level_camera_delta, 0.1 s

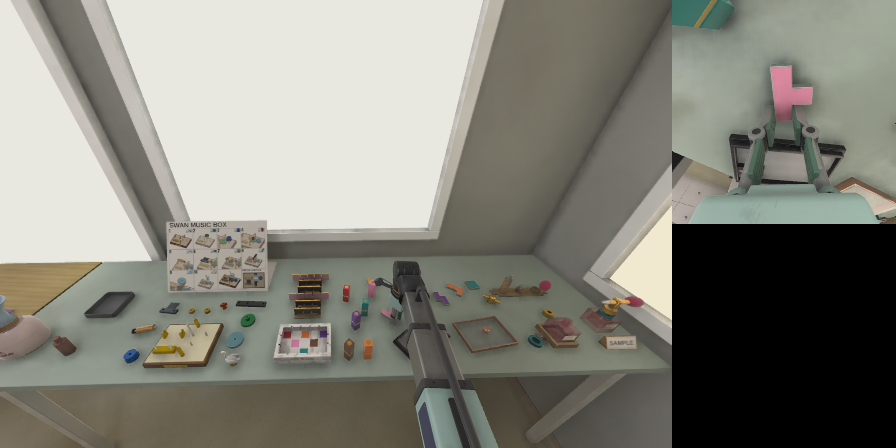R 221 721 532, 0 100 0, 68 0 73, 21. Base. Camera 740, 0 51 86, 100 0 0

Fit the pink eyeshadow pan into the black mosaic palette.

R501489500500498500496 B500500500
